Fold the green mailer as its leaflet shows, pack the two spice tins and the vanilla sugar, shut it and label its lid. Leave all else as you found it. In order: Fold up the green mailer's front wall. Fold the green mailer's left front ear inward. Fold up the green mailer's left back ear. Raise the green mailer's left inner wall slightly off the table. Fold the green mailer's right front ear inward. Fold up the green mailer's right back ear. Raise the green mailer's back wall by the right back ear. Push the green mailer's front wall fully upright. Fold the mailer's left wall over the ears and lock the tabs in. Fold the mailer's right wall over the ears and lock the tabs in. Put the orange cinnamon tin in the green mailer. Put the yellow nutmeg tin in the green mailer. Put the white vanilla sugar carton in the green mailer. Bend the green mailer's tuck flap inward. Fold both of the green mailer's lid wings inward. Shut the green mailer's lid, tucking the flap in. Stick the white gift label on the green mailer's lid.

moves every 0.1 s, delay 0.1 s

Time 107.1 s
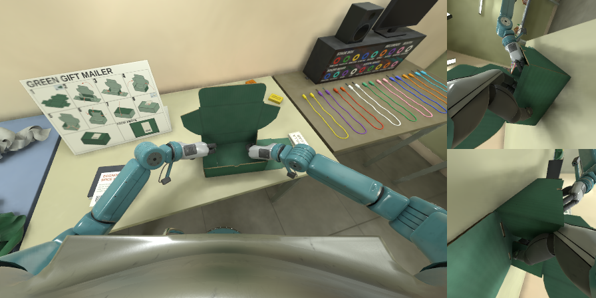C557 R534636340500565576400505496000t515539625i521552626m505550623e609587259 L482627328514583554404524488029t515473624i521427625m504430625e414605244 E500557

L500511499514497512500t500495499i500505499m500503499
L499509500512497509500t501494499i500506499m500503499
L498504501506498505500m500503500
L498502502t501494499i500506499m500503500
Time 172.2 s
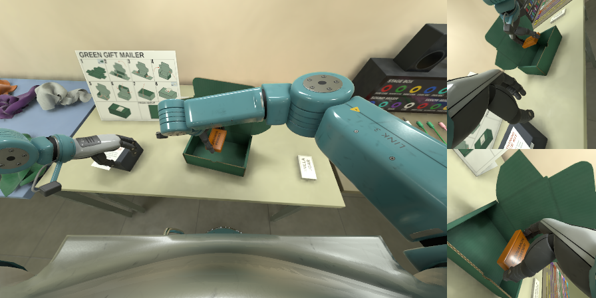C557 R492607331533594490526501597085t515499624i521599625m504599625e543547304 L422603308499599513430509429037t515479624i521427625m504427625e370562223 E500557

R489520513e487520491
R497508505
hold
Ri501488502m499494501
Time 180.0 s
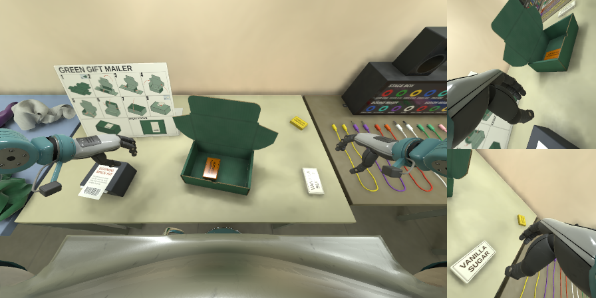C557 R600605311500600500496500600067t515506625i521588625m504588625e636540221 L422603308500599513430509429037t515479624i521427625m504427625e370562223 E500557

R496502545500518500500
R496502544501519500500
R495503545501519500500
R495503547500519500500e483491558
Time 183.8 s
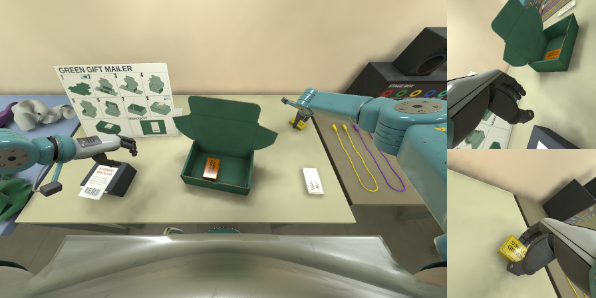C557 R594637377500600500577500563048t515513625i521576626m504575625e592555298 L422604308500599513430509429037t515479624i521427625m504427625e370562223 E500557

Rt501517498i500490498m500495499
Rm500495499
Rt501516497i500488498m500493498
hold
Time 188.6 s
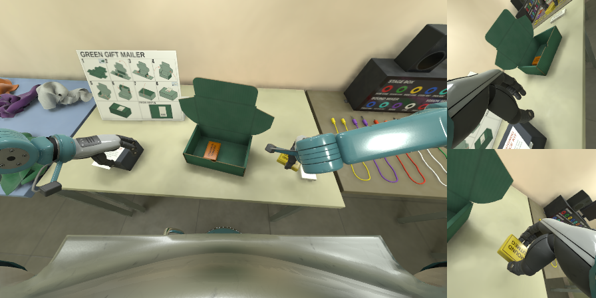C557 R556611310500600500553500585045t515515624i521575625m504575625e610539289 L422603308499599513430509429037t515479624i521427625m504427625e370562223 E500557

R451495485500492501500e454510527
R462486492499492500500e465499519
R473482502499493500500e478491511
R475485514500494500500e483488509
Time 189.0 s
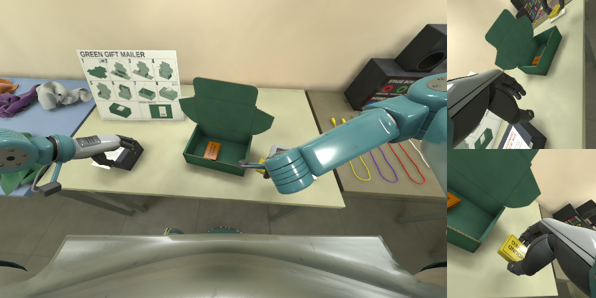C557 R537611304500600500544500590045t515515624i521575625m504575625e593543300 L422603308500599513430509429037t515479624i521427625m504427625e370562223 E500557

R471491523500494500500
R465496531500494500500
R461498537500494501500
R460500539500494501500
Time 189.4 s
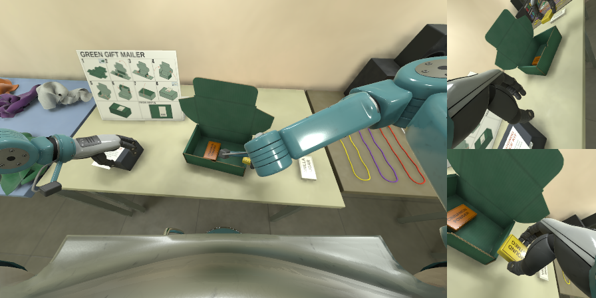C557 R525607312501600499536500593045t515515624i521575625m504575625e584540304 L422603308499599513430509429037t515479624i521427625m504427625e370562223 E500557

R462503537500494501500e471498507
R468514531501494500500i499490498m501493498
R477525523501496500500
R488521513
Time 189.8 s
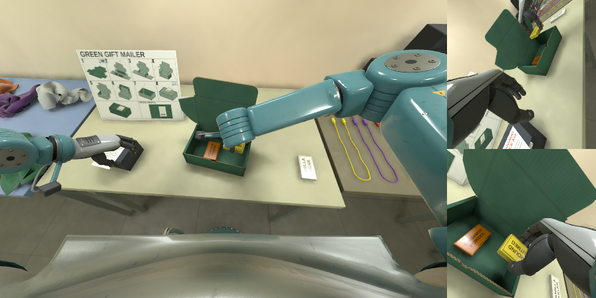C557 R509609327500600499528501596045t515515624i521575625m504575625e573540306 L422603308500599513430509429037t515479624i521427625m504427625e370562223 E500557

R496509505501499501500
hold
hold
hold
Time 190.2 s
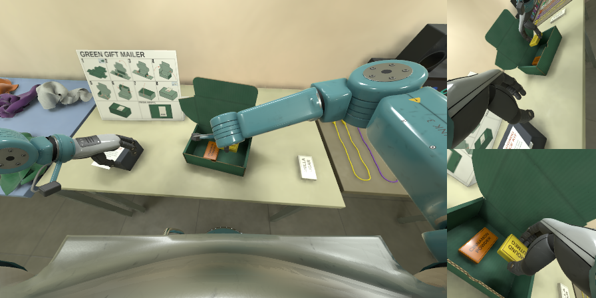C557 R506614330500600500526500597045t515515624i521575625m505575625e569543307 L422603308500599513430509429037t515479624i521427625m504427625e370562223 E500557

hold
R501521500
R501541499e493522497
R500547499e491525496
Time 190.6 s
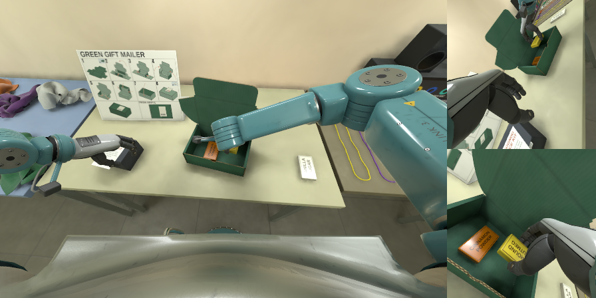C557 R506620330500600500526501597045t515515624i521575625m505575625e569545307 L422603308500599513430509429037t515479624i521427625m504427625e370562223 E500557

R500539500e492522496
R500529500
R500520500t501513499i500492499m500495499
R500510500t500504500i500497500m500498500
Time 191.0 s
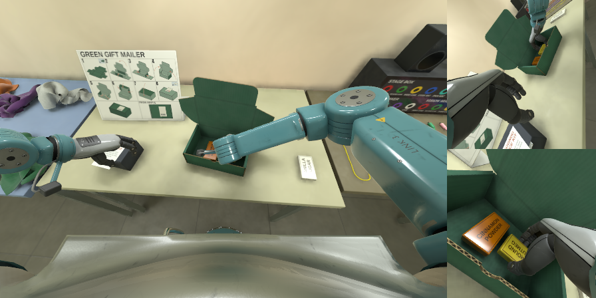C557 R506635330500600500526500597045t515515624i521575625m505575625e566555305 L422603308500599513430509429037t515479624i521427625m504427625e370562223 E500557

Rt500499500i500501500m500501500
Rt500499500i500502500
R500501500t500499500i500502500m500502500
Rt500498500i500502500m500503500
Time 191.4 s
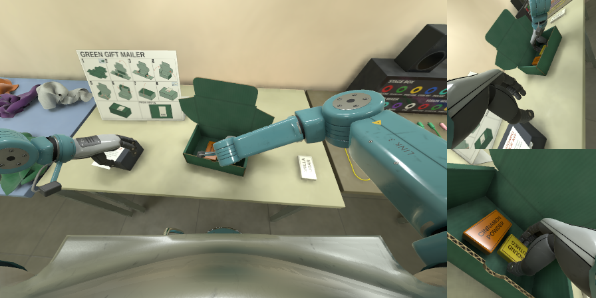C557 R506636330500600500526500597049t515512624i521576625m505576625e566556304 L422603308500599513430509429037t515479624i521427625m504427625e370562223 E500557

Rt500495500i500506500m500507500
Rt500496500i500506500m500508500
Rt500499500i500505500m500507500
hold
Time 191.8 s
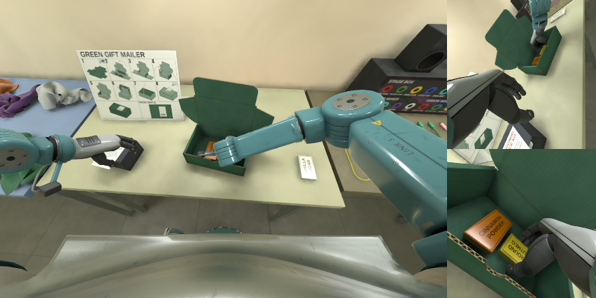C557 R506637330500600500526500597059t515509624i521582625m504583625e566556304 L422603308500599513430509429037t515479624i521427625m504427625e370562223 E500557

Rm500501500
Rm500499500
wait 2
Re503508497
Re510524491
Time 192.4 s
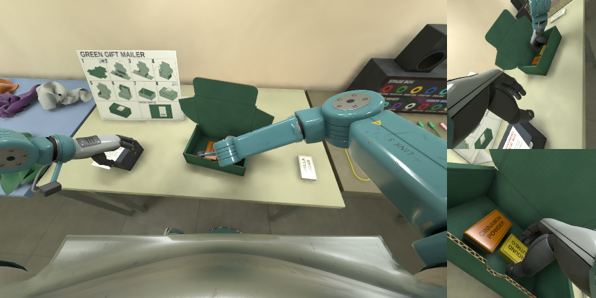C557 R506636330500600500526500597059t515509624i521583625m504584625e566556304 L422603308500599513430509429037t515479624i521427625m504427625e370562223 E500557

R500500499e514537484
Re513542480
R500500500e509541477
Re505540475
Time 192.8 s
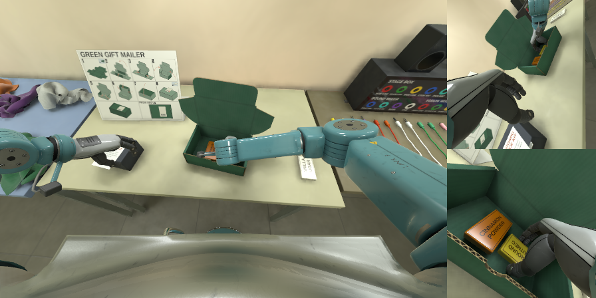C557 R506636330500600499526501597059t515509624i521583625m504584625e570569299 L422603308500599513430509429037t515479624i521427625m504427625e370562223 E500557

Re501538473
Re497536472
Re493534470
Re490532469
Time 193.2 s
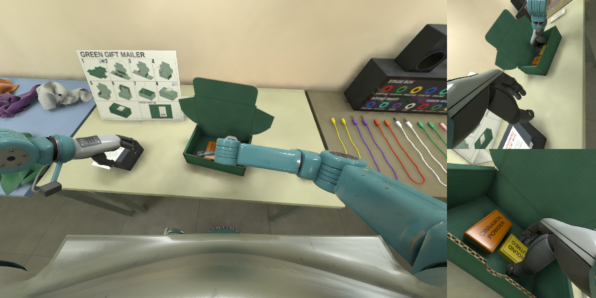C557 R506636330500600499526501597059t515509624i521583625m504584625e571585288 L422603308500599513430509429037t515479624i521427625m504427625e370562223 E500557

Re486530467
Re483528466
Re479525466
Re476522466
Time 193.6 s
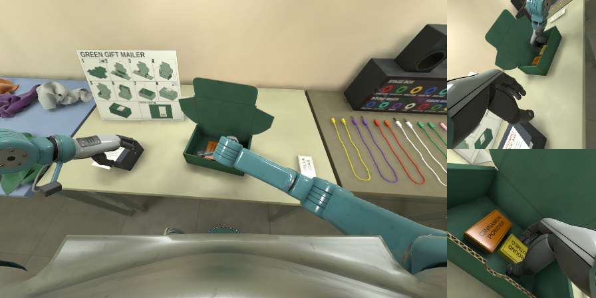C557 R506636330500600499526501597059t515509624i521583625m504584625e566598275 L422603308500599513430509429037t515479624i521427625m504427625e370562223 E500557

R500500500e479515473
Re489506486
hold
hold
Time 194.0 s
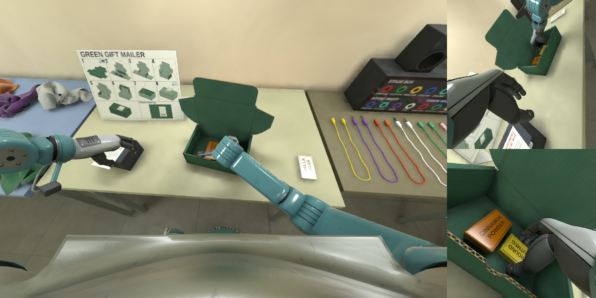C557 R506636330500600499526501597059t515509624i521583625m504584625e558604264 L422603308500599513430509429037t515479624i521427625m504427625e370562223 E500557

hold
R500478501
R500455501
R500444500
R500447497500499499500
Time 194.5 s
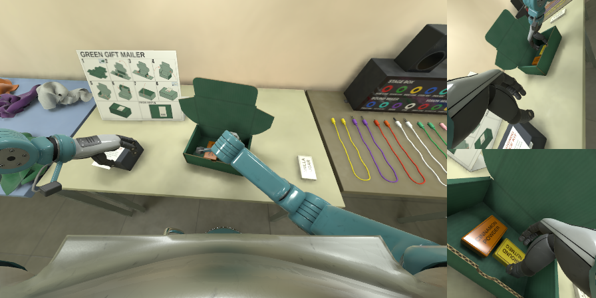C557 R506628330500600500526500597059t515509624i521583625m504584625e557603266 L422603308500599513430509429037t515479624i521427625m504427625e370562223 E500557

R504455489500495499500
R507466479499490500500
R510481470499485500500e520504496
R512493465500482500500
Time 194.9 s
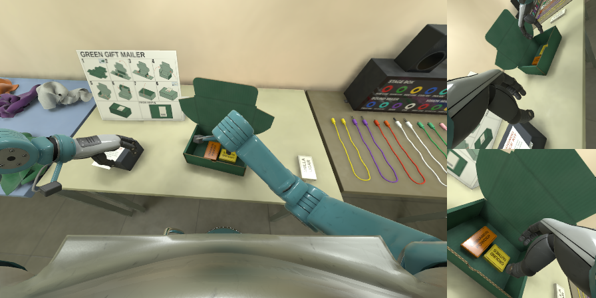C557 R508609326500600500519500598059t515509624i521583625m504584625e556600271 L422603308500599513430509429037t515479624i521427625m504427625e370562223 E500557

R513499462500481500500
R513501462499481500500
R513503466499481499500
R514505473500481499500t500499500i500502500m500501500
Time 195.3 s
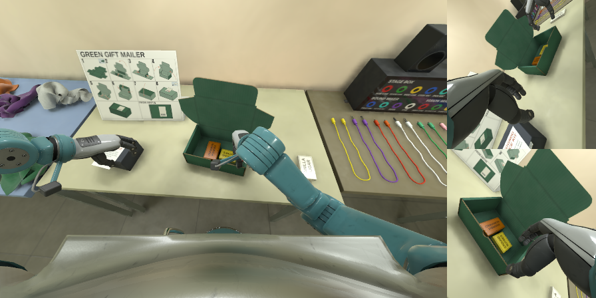C557 R513607311500600500492500600059t515509624i521583625m504584625e568603264 L422603308500599513430509429037t515479624i521427625m504427625e370562223 E500557

R517507488499481500500
R521508503499481500500t500498500i500503500m500503500
R529507510499481500500t500497500i500503500
R536504510500482500500i500502500e554480490
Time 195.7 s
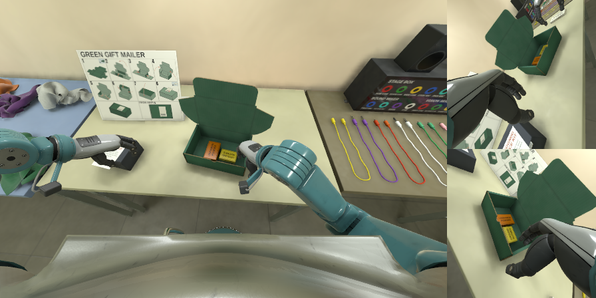C557 R520609305500600500465500594062t515509624i521586625m504585625e583603258 L422603308500599513430509429037t515479624i521427625m504427625e370562223 E500557

R542500506500482501500t500496500i500503500m500503500e557474487
R544497502500481501500i500502500e556469483
R543495498500481500500t500495500i500504500m500505500e551466480
R541494497500481500500t500498500i500502500m500502500e545463479
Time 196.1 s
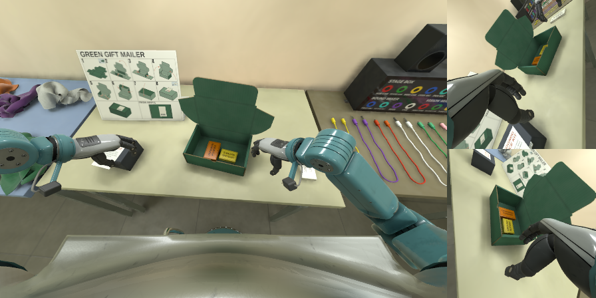C557 R537610307500600500441500581069t515505624i521589625m504589625e606593252 L422603308500599513430509429037t515479624i521427625m504427625e370562223 E500557

R540497501499481500500t500497500i500504500m500504500
R540500506499481500500m500502500
R539501510499481500500t500498500i500502500
R539501511500481500500
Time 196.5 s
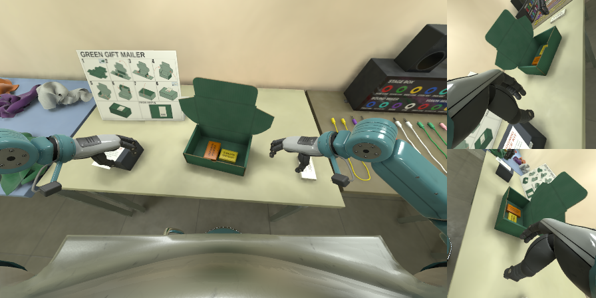C557 R554608308500600500421500562077t515501624i521593625m504593625e622578245 L422603308500599513430509429037t515479624i521427625m504427625e370562223 E500557

R539501511500481500500
R539502510500481500500
R536502510500481500500
R534504510500481500500
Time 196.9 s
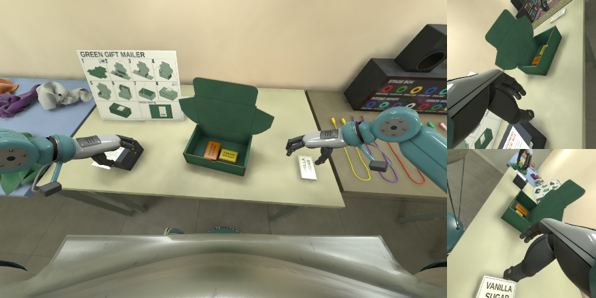C557 R570609313500600500408500538078t515500624i521593625m504593625e628569245 L422603308500599513430509429037t515479624i521427625m504427625e370562223 E500557

R531511509500483500500
R527520507500486500500
R518535504500492499500
R509544502
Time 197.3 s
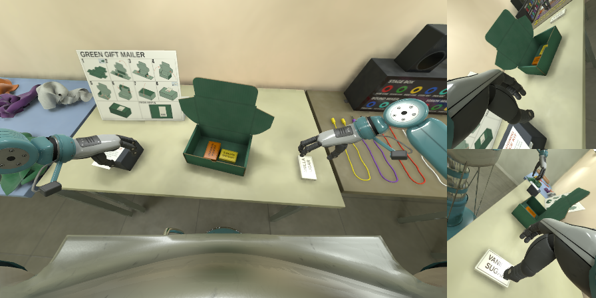C557 R583613316499600500401499515078t515500624i521593625m504593625e626570248 L422603308500599513430509429037t515479624i521427625m504427625e370562223 E500557

R502533500
hold
R500501500
hold
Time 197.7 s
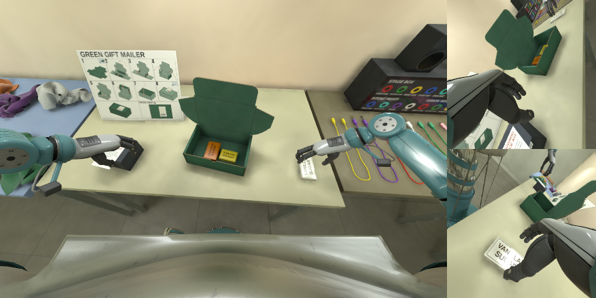C557 R585626317500600500401500513078t515500624i521593625m504593625e624574248 L422603308500599513430509429037t515479624i521427625m504427625e370562223 E500557

hold
R500514500500499500500
R500527500500498500500
R500530500
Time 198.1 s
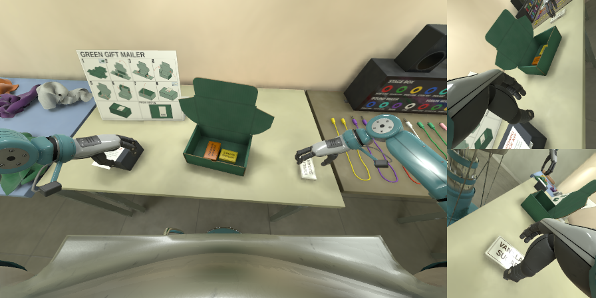C557 R585629317500600500401500512078t515500624i521593625m504593625e623575249 L422603308500599513430509429037t515479624i521427625m504427625e370562223 E500557

R500523500
R500512500
R500504500
hold
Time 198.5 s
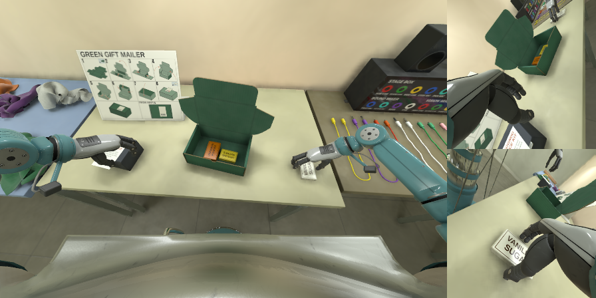C557 R586637317500600500401500511078t515500624i521593625m504593625e621579249 L422603308500599513430509429037t515479624i521427625m504427625e370562223 E500557

Rt500503500i500497500m500497500
Rt500505500i500495500m500495500
Rt500505500i500495500m500495500
Rt500505500i500495500m500495500
Rt500505500i500495500m500495500
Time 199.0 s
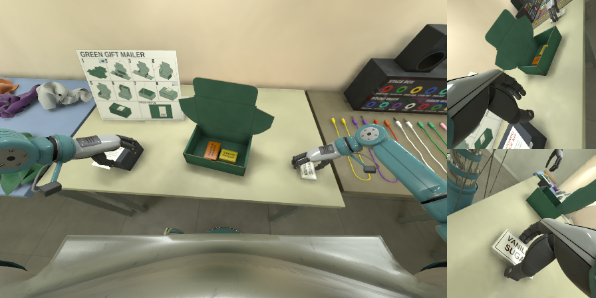C557 R585637317500600500401500511070t515504624i521589625m504589625e621579249 L422603308500599513430509429037t515479624i521427625m504427625e370562223 E500557

Rt500504500i500495500m500495500
Rt500504500i500495500m500495500
Rt500504500i500495500m500495500
Rt500504500i500495500m500495500
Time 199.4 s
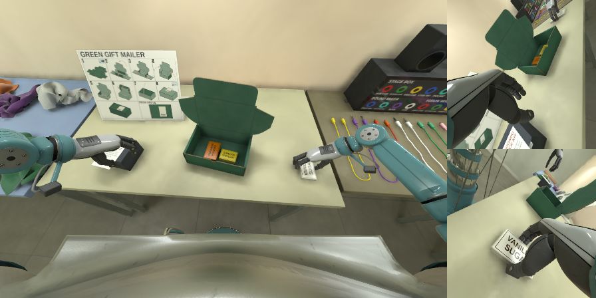C557 R585637317500600500401500511059t515509624i521583625m504583625e621579249 L422603308500599513430509429037t515479624i521427625m504427625e370562223 E500557

Rt500499500i500495500m499500500
Rt500503500i500499500m500499500
Rt500508500i500497500
Rt500510499m500498499
